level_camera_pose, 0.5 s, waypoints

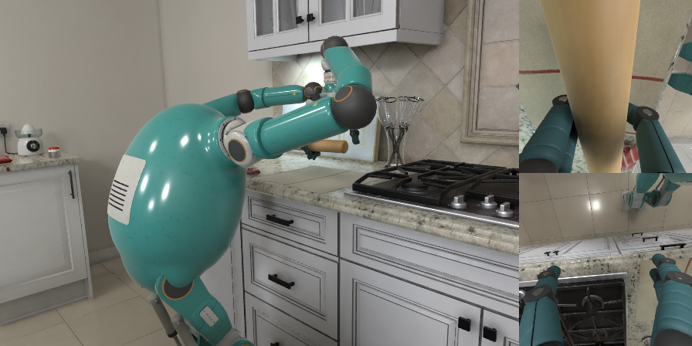R 205 128 1167, 0 100 0, -60 0 80, 126, tips 0 -75 146, 12 74 147, -12 74 147. L 184 238 1551, -4 100 4, -78 0 -63, 0, tips 0 0 140, 12 -3 143, -12 -2 145. Base. Camera 1242, -1 19 98, 100 3 0
R551532542500600500440500580126t500500500i500500500m500500500 L546559638496600504422500437000t500500500i500500500m500500500 B500500500

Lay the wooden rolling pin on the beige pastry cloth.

L546566638497600504422500437000t500483489i500515492m500513494
